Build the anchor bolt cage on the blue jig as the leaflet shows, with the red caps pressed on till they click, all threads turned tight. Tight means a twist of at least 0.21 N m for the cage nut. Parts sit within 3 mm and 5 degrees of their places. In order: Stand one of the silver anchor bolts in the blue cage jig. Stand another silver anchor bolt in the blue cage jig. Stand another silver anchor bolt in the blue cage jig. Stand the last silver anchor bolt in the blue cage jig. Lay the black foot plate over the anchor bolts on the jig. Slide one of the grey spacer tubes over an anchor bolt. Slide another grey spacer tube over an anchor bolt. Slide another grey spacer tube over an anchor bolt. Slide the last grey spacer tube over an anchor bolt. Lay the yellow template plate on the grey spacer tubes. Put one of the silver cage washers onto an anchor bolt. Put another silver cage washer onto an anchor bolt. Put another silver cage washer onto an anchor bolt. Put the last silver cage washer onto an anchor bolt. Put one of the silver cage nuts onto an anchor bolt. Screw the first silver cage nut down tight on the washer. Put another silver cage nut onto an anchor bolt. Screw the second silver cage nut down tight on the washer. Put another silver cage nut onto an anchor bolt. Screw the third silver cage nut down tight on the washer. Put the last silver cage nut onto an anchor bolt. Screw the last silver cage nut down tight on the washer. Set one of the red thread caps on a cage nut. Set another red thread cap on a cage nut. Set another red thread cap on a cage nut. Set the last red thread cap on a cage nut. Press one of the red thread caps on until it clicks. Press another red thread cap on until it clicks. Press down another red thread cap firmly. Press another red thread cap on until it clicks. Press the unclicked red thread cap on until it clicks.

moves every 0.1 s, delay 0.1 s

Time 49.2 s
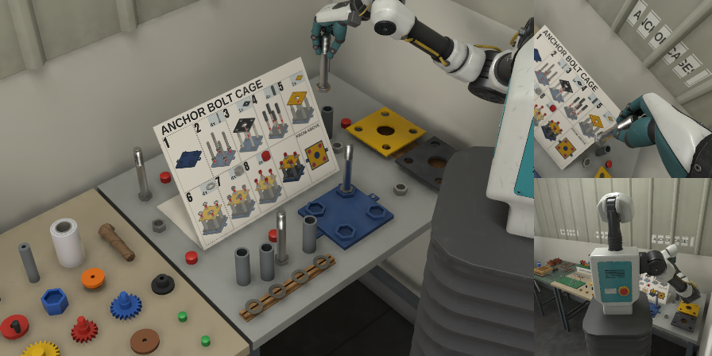C541 R530725619489599510417486554009t517536626i522562627m503559627r490540566l479539560e619726594

R499553472500501500500
R499547475501501500500
R500541478501501500500
R501531484
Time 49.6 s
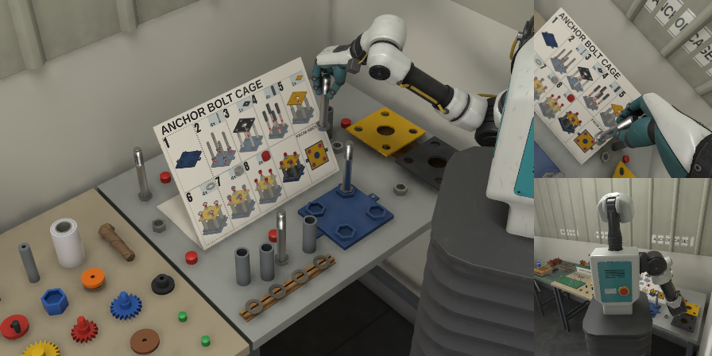C541 R529745609489599510418485555009t517536626i522562627m503559627r490540566l479539560e620742573

R501521489501501500500
R500510494
hold
R499498498
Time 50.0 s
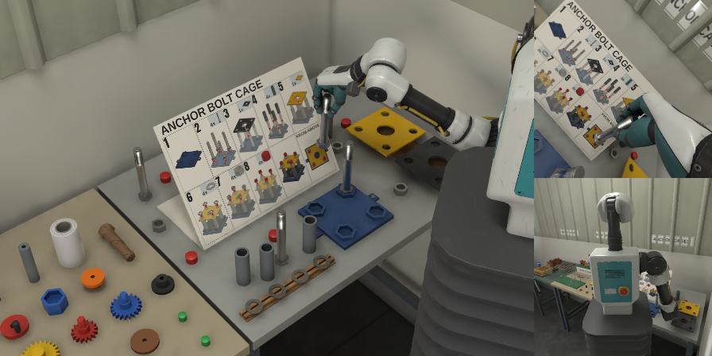C541 R530753606489599511419484556009t517536626i522562627m503559627r490540566l479539560e621747561

hold
hold
R500497498500500501500
B500500501
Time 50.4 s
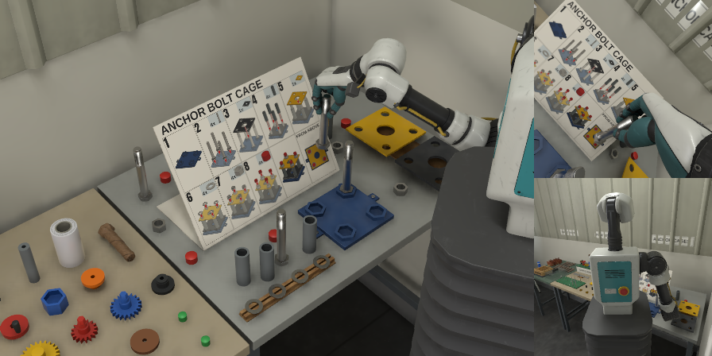C541 R529753605489599511419484556009t517536626i522562627m503559627r490540566l479539560e621747561

B497502511
B493504527
B488507545
B484508557
